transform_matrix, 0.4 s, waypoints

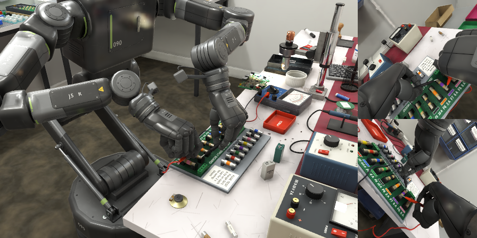R 521 -217 37, 32 -9 -94, 90 36 26, 0, tips 18 40 105, 18 57 108, 6 45 63, -10 43 56, -22 42 50. L 555 -116 46, -11 -4 -99, -97 24 10, 0, tips 15 -37 124, 16 -55 125, 6 -45 63, -10 -43 55, -22 -42 51. Base. Camera 880 -674 516, -54 66 -53, 77 63 -1
right matrix: -0.310 0.897 0.316 0.521 0.930 0.355 -0.095 -0.217 -0.197 0.264 -0.944 0.037; gripper: 0.000; thumb: 0.018 0.040 0.105; index: 0.018 0.057 0.108; middle: 0.006 0.045 0.063; ring: -0.010 0.043 0.056; little: -0.022 0.042 0.050
left matrix: -0.230 -0.967 -0.114 0.555 -0.971 0.236 -0.043 -0.116 0.069 0.100 -0.993 0.046; gripper: 0.000; thumb: 0.015 -0.037 0.124; index: 0.016 -0.055 0.125; middle: 0.006 -0.045 0.063; ring: -0.010 -0.043 0.055; little: -0.022 -0.042 0.051
base: 0.000 0.000 0.000

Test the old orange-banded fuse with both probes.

right matrix: -0.319 0.894 0.315 0.521 0.928 0.362 -0.090 -0.218 -0.195 0.264 -0.945 0.046; thumb: 0.018 0.044 0.103; index: 0.019 0.053 0.105; middle: 0.007 0.045 0.062; ring: -0.010 0.044 0.055
left matrix: -0.221 -0.969 -0.110 0.555 -0.973 0.227 -0.049 -0.116 0.073 0.096 -0.993 0.054; thumb: 0.016 -0.044 0.121; index: 0.017 -0.047 0.122; middle: 0.006 -0.044 0.064; little: -0.022 -0.042 0.050
